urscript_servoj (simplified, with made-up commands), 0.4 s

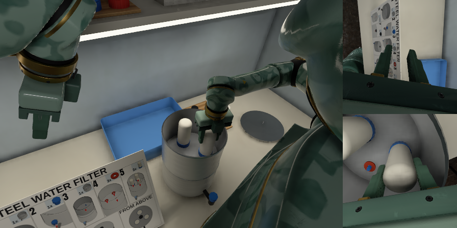R joints 66 57 -79 132 -145 110 67, 320 -221 238, 0 0 -100, -48 -88 0, 48. L joints 132 34 -103 111 -122 127 89, 416 192 521, 26 33 -91, 88 -46 9, 28. Torso joints 454. Base. Camera 91 196 784, 51 -51 -69, -68 -73 3
right: servoj([1.1445, 0.9997, -1.3786, 2.3093, -2.5254, 1.9276, 1.1621])
right: rq_move(145)
left: servoj([2.3091, 0.5905, -1.8047, 1.9434, -2.1372, 2.2236, 1.5615])
left: rq_move(190)
set_torso([0.454])
set_base([0.000, 0.000, 0.0000])

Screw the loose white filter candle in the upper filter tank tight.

right: servoj([0.9655, 0.9706, -1.1951, 2.3066, -2.6415, 2.0473, 2.0237])
right: rq_move(153)
left: servoj([2.3087, 0.5914, -1.8056, 1.9421, -2.1376, 2.2228, 1.5598])
set_base([0.000, 0.000, 0.0001])
